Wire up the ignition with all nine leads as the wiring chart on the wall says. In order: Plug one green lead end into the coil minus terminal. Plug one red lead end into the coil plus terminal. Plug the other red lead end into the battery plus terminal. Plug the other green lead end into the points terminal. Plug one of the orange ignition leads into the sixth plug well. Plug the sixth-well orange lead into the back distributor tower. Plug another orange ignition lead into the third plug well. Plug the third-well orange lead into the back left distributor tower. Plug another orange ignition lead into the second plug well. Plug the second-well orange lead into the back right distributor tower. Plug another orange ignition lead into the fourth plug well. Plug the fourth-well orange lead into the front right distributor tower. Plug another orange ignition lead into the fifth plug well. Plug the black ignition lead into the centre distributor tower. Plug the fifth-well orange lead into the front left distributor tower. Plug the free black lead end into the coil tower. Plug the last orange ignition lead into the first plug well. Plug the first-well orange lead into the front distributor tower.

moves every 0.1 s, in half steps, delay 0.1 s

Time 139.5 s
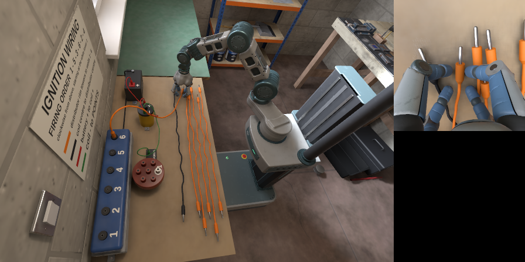C556 R506719463500600500561500421040t500470657i527500657m500529657r470500657e560611443

Ri504500501
hold
Ri505500501
Rt500505500i497500501m500495500r505500500
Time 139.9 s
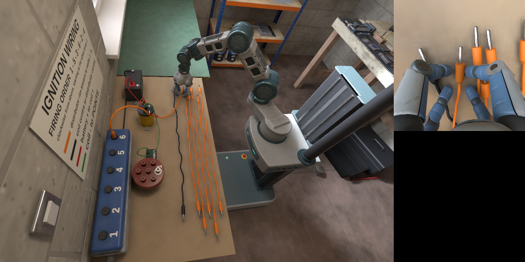C556 R506719463500600500561500421040t500470657i528500657m500529657r470500657e560611443

hold
Rt500505500m500495500r505500500
Rt500505500i495500500m500495500r505500500
Rt500505500i495500500m500495500r505500500
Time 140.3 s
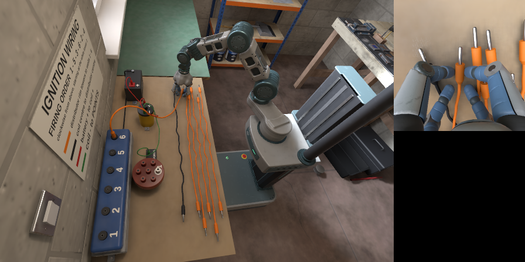C556 R506719463500600500561500421030t500476657i525500658m500525657r475500657e560611443

Rt500505500i495500500m500495500r505500500
Rt500499500i500500499m500495500r505500500
Rt500499499i501500499m500495500r505500500
Rm500495500r505500500
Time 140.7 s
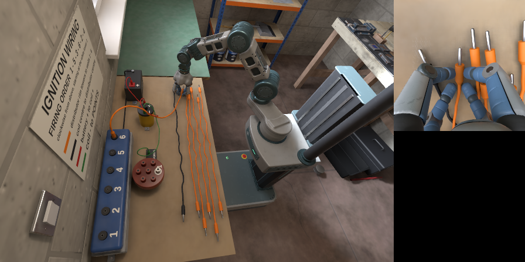C556 R506719463500600500561500420022t500478658i523500658m500519658r481500658e560611443

Rm500495500r505500500
Rm500495500r505500500
Rm500494499r506500499
Rm500493499r507500499
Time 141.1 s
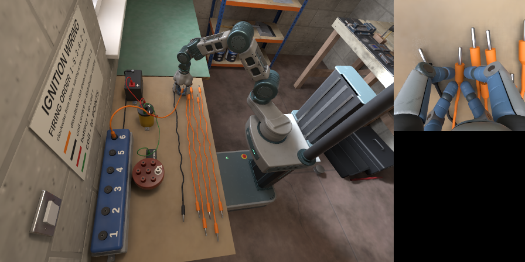C556 R506719463500600500561500421020t500477657i524500657m500516659r484500659e560610443

Rm500497499r508500499
Rt500503499i495500498m500492496r508500496
R500506500t500511495i482500492m500479488r520500488
Rt500518490i472500484m500469479r531500478
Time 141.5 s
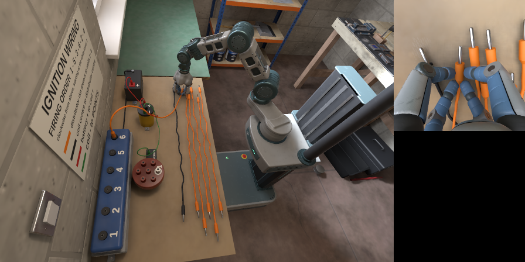C556 R505719463500600500561500421017t500478657i523500657m500514659r486500659e560610443

Rt500519489i470500482m500466476r534500476
hold
Rt500517491i473500483
hold
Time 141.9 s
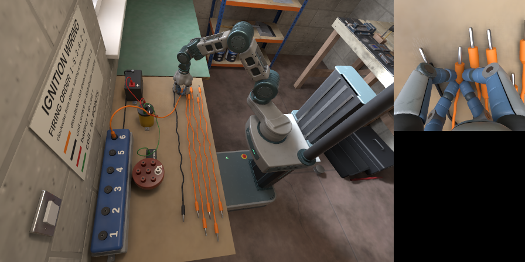C556 R505719463500600500561500421013t500481655i519500655m500513658r486500658e560610443

hold
R502492496499502502500
R504470491498504504500e526484497
R506444469496512513500t500515493i476500486m500469480r530500480e552464489
R510430443491522527500t500511495i481500490m500475484r525500484
R510426420488528534500
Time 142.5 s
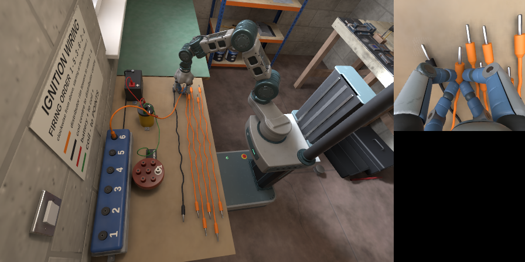C556 R506711459493600498556502417013t500481655i519500655m500513658r486500658e570603441

R508426406485528535500
R504428400484526532500
R499434395483524530500
R496440394483524530500
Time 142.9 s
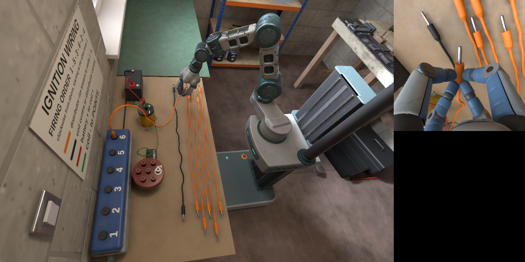C556 R507696439468594493537506407013t500481655i520500656m500514658r486500658e588593433

R490444391482522529500
R488448390480522528500
R485452388480520528500
R480458388478520527500
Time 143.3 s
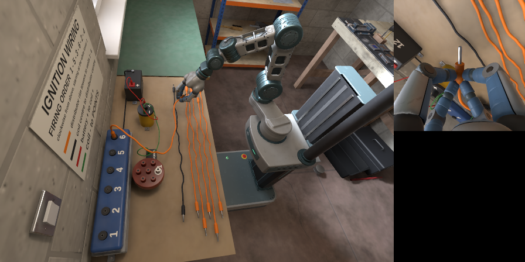C556 R504684417447584489521500402014t500481655i520500656m500514658r486500658e600590427

R477462387478518527500
R475468386477518525500
R471470386477516525500
R467476384476516526500
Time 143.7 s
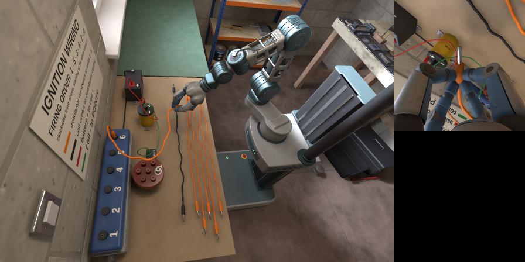C556 R499676393431571485509487401013t500481655i520500656m500513658r486500658e599590423

R464480385474516527500t500513494i478500488m500472482r528500482
R462484384474514527500t500512494i479500489m500473483r527500483e436510434
R460488385474514527500t500514493i477500487m500470481r529500481
R455494385472512526500t500516491i474500484m500468478r532500478
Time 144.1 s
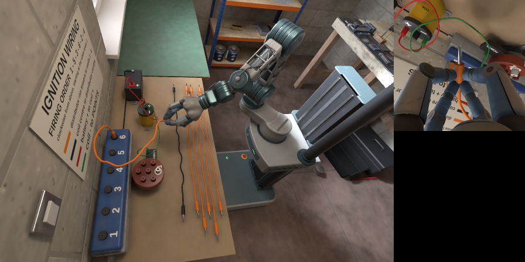C556 R491672369417553481503471404013t500481655i520500656m500513658r486500658e586591409

R453498384471512528500t500517490i472500483m500466476r534500476
R450504387469510527500t500517491
R447508388466510528500
R446516396466510530500
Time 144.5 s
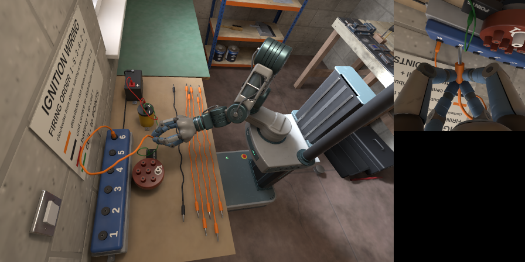C556 R481671345408532479503452413013t500482655i519500656m500513658r486500658e571598381

R447522403462508533500
R456524426466504530500
R468520456470502526500
R481514484481502517500
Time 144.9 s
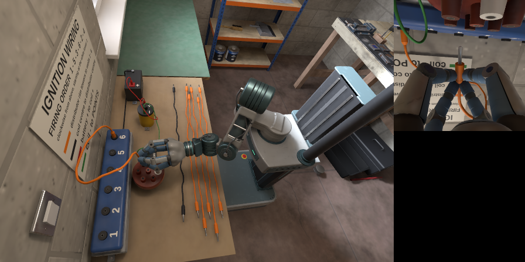C556 R471674326403507477512433427013t500482655i519500656m500513658r486500658e562619357

hold
R496502503496502503500t500515493i476500486m500470480r531500480
R498500504t500511495i481500490m500475485r525500484
hold
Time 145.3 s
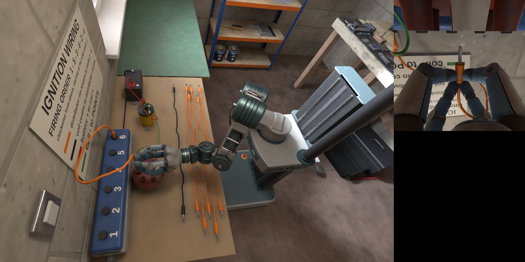C556 R469675325402500478516429431013t500481655i519500656m500513658r486500658e561624355

hold
R499504502501500507500
R499510502501500516500
R499518502500500518500t500512494i479500488m500473483r527500483
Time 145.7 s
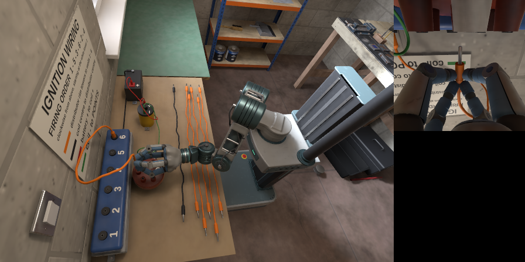C556 R469676326402497478518430431013t500481655i520500656m500513658r486500658e560628353

R499520502499500515500
R501518503t500511494i481500489m500475484r525500484e513550524
R501516503i481500490e511528523
R502514501e507518512
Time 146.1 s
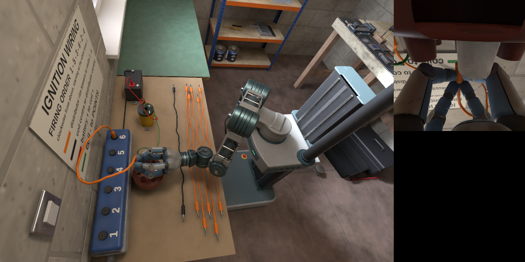C556 R469679326403488479524432431013t500481655i519500656m500513658r486500658e561638356

R499514497e502510505
R498512499502500496500e502500505
R497512501502500492500e504492511
R496514500502500492500e502492510
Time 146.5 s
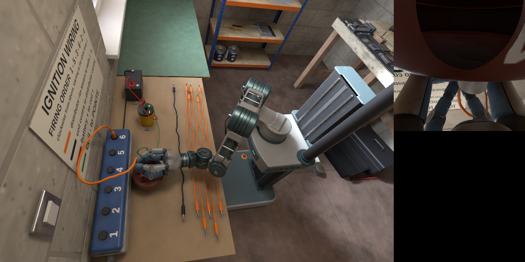C556 R469682326403490478523432431013t500481655i519500656m500513658r486500658e562639357

R496512500502500492500e501494507
Rt500512495i480500489m500473484r527500483
Rt500514493i477500486m500471481r530500480
Rt500516492i474500484m500468478r532500478
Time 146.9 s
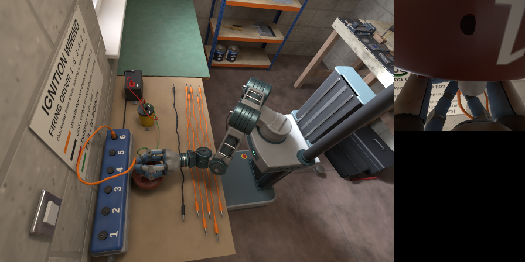C556 R469683326403494478520431430013t500481655i519500656m500513658r486500658e562637358

Rt500517491i473500483m500466477r534500476
hold
Rt500515492i475500485m500470479r530500479
R499504502t500507497i487500493m500486490r515500489
R499502502t500497501i501500500m500504498r496500497e504504506
Rt500494502i505500501m500511499r489500499
R499502502501500498500t500494502i506500502m500512500r489500500
